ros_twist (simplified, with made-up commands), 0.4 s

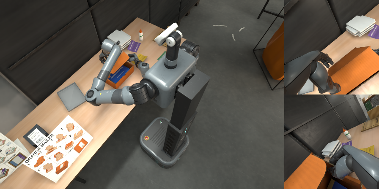R 552 -105 1030, 86 45 -25, 44 -89 -9, 0, tips 15 40 123, 24 54 126, 6 56 126, -13 56 121. L 543 59 1132, -26 -3 -96, -96 -6 26, 64, tips 16 -7 124, 27 -87 125, 6 -87 125, -16 -87 121. Base. Camera -306 580 2237, 37 -36 -86, -74 -67 -4

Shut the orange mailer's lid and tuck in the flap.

right_twist: {linear: {x: 0.000, y: 0.000, z: 0.000}, angular: {x: 0.00, y: 0.00, z: 0.00}}
right_gripper: {position: 0.000}
right_thumb: {thumb_x: 0.000, thumb_y: 0.000, thumb_z: 0.000}
right_index: {index_x: 0.000, index_y: 0.000, index_z: 0.000}
right_middle: {middle_x: 0.000, middle_y: 0.000, middle_z: 0.000}
right_ring: {ring_x: 0.000, ring_y: 0.000, ring_z: 0.000}
left_twist: {linear: {x: -0.009, y: -0.024, z: -0.097}, angular: {x: 0.04, y: -0.05, z: -0.04}}
left_gripper: {position: 0.064}
left_thumb: {thumb_x: 0.000, thumb_y: 0.000, thumb_z: 0.000}
left_index: {index_x: 0.000, index_y: 0.000, index_z: 0.000}
left_middle: {middle_x: 0.000, middle_y: 0.000, middle_z: 0.000}
left_ring: {ring_x: 0.000, ring_y: 0.000, ring_z: 0.000}
cmd_vel: {linear: {x: 0.000, y: 0.000}, angular: {z: 0.000}}
